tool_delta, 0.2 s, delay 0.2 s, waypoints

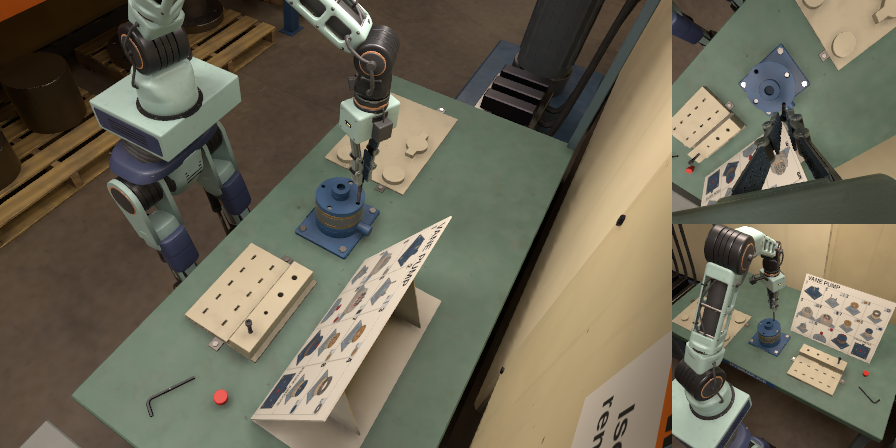R 86 728 719, 0 100 0, 83 0 56, 12. Base. Camera 924, 3 78 62, 100 -4 0

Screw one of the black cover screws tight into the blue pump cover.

R500500514500500502489 B499500500
